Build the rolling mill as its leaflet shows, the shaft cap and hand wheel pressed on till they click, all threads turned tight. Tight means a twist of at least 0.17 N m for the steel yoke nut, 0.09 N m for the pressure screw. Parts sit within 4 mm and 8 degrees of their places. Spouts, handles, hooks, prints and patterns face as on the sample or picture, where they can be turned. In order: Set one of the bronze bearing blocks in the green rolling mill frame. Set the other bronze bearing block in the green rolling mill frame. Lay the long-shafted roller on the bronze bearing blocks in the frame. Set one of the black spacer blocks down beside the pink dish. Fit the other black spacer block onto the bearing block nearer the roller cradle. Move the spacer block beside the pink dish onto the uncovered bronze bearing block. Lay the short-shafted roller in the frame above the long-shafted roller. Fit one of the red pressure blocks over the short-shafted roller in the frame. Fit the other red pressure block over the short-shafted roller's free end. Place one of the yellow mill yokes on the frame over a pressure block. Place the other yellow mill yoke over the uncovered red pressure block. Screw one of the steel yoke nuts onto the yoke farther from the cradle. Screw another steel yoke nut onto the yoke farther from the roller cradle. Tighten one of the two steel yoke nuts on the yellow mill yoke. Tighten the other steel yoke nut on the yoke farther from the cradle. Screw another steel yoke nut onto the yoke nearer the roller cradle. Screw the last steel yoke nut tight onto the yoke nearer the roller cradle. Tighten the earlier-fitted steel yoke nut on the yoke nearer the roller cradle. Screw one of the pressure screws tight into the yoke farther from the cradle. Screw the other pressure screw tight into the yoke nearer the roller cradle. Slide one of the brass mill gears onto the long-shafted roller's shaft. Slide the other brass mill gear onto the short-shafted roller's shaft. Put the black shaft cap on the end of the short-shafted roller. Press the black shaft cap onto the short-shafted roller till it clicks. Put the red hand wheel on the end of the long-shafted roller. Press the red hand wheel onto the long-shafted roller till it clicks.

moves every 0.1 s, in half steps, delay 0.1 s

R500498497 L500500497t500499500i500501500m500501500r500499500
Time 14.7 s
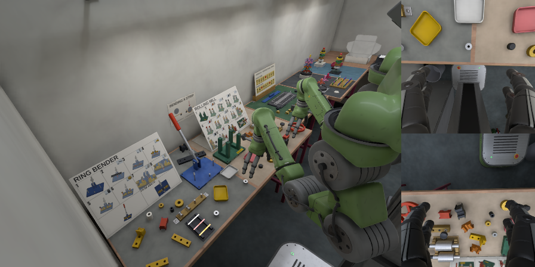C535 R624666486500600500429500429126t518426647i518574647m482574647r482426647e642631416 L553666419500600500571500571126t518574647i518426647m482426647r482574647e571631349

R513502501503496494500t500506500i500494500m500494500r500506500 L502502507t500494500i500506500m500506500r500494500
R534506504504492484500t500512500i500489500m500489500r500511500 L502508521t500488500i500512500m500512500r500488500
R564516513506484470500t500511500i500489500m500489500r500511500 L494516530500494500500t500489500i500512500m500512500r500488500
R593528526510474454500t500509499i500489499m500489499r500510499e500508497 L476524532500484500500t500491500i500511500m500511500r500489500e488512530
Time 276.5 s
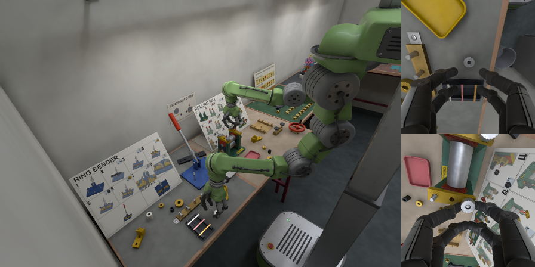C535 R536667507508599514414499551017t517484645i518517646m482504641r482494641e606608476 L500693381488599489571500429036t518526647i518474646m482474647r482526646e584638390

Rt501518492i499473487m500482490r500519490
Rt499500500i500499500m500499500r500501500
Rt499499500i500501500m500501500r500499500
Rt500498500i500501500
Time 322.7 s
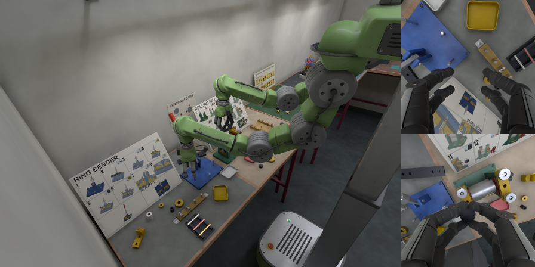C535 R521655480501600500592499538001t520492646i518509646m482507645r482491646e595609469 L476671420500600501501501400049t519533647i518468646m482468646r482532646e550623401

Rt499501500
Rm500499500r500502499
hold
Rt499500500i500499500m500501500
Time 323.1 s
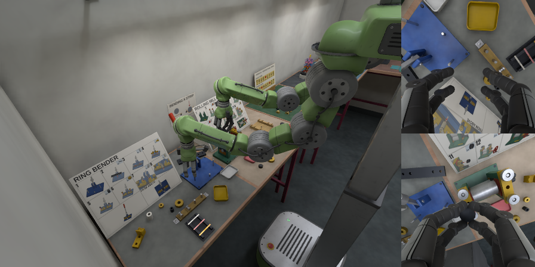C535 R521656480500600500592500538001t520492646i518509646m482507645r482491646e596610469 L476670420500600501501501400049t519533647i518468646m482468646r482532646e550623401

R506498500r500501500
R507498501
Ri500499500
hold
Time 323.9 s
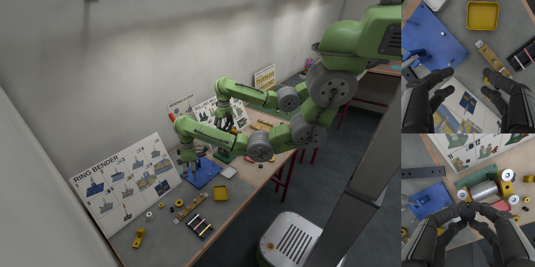C535 R521656480500600500592500538002t520491646i518509647m482509646r482491647e596610469 L476670420500600501501501400049t519533647i518468646m482468646r482532646e549623401

R505506494500486500500t499500500
R506512497500486500500m500500501
R506510500500490500500
R504506498t499500500
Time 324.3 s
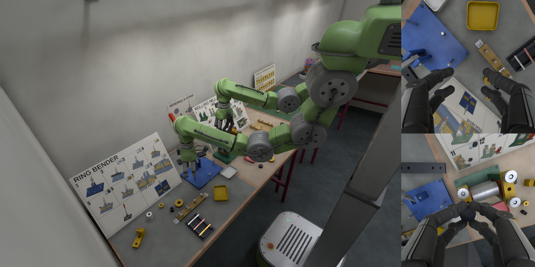C535 R521658479500600500589500546003t519491646i518509647m482509646r482491647e596611469 L476670420500600501501501400049t519533647i518468646m482468646r482532646e549623401

hold
hold
R504504501
R504504501500504500500
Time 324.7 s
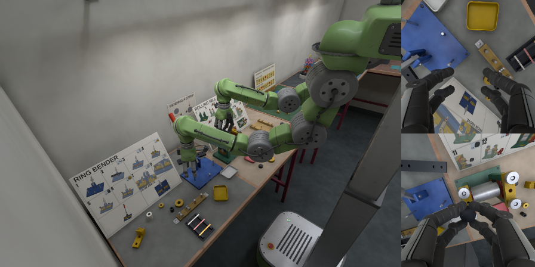C535 R521658479500600500588500548003t519491646i518509647m482509647r482491647e596611469 L476670420500600501501501400049t519533647i518468646m482468646r482532646e549623401

R506502500500510500500
R506500500500518500500
R506498500500526500500
R506494500500532500500
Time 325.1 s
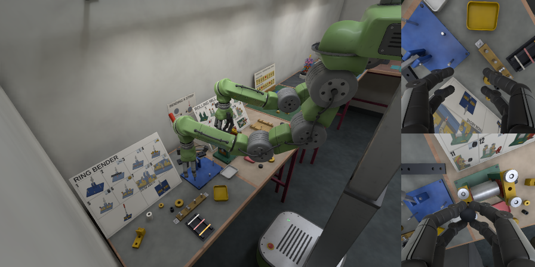C535 R521658479500600500591500542003t519491646i518509647m482510647r482491647e596611469 L476671420500600501501501400049t519533647i518468646m482468646r482532646e549623401

R503492500500532500500
R503492500499528501500
R503492500499522501500
R506494500500512500500
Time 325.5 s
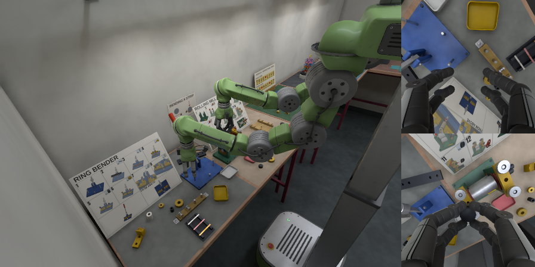C535 R521657479500600500598500520003t519490647i518510647m482510647r482490647e597610469 L476671420500600501501501400049t519533647i518468646m482468646r482532646e549623401

R506496500500504500500
hold
hold
hold
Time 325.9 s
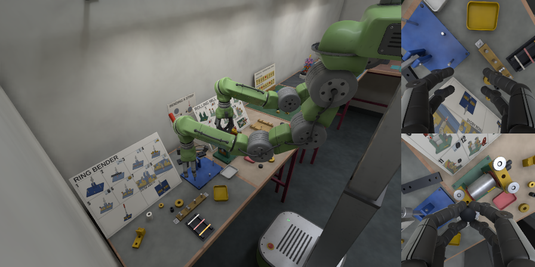C535 R521657479500600500599500515003t519490647i518510647m482510647r482490647e597610469 L476670420500600501501501400049t519533647i518468646m482468646r482532646e549623401

R501498501500494500500
R500498503500486500500
R499498504500478500500
R499500504500472500500
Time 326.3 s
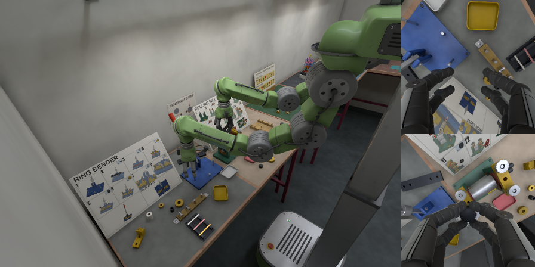C535 R521656480500600500598500522003t519490647i518510647m482510647r482490647e596610469 L476670420500600501501501400049t519533647i518468646m482468646r482532646e549623401

R500504503500468500500
R503508500501468501500
R504510498501476501500
R504504498500484500500
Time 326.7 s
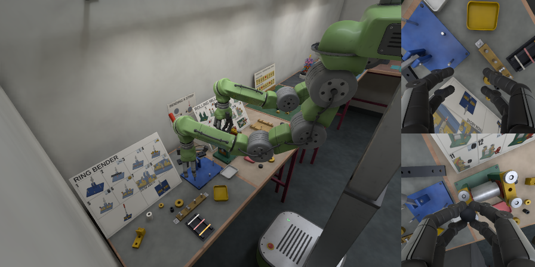C535 R520658480500600500590500543003t519490647i518510647m482510647r482490647e596610469 L476671420500600501501501400049t519533647i518468646m482468646r482532646e549623401

R504500498500492500500
hold
hold
R504498501
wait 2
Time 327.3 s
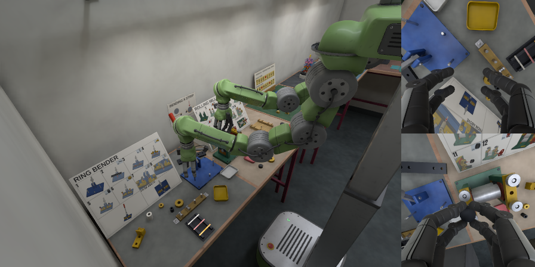C535 R520659480500600500588500547003t519490647i518510647m482510647r482490647e596610469 L476671420500600501501501400049t519533647i518468646m482468646r482532646e549623401

R504500498500494500500
R504504498500490500500
R503506500500486500500
R503506500499486501500
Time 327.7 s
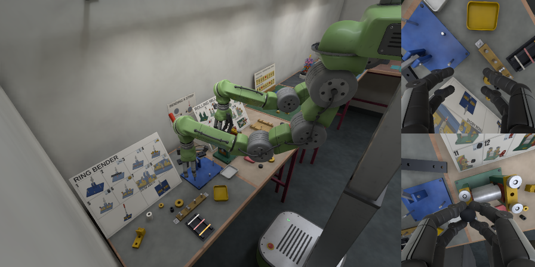C535 R521660480500600500586500552003t519490647i518510647m482510647r482490647e596611469 L476670420500600501501501400049t519533647i518468646m482468646r482532646e549623401

R503506500499488501500e499510501 Le497498500
R506506500
R504502501500530500500
R503500503500568500500i500499499r500501499
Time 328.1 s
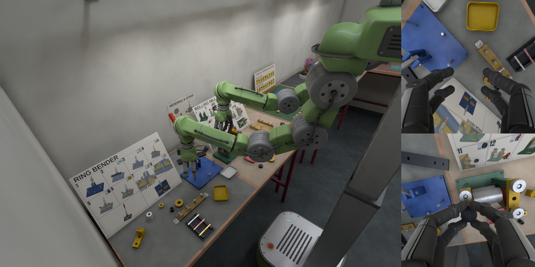C535 R521661480500600500583500556004t519490647i518510647m482511647r482490647e596613469 L476671420500600501501501400049t519533647i518468646m482468646r482532646e550623401

R503500503500594500500
R503500503500606500500
R506500503500612500500
R506500503500612500500
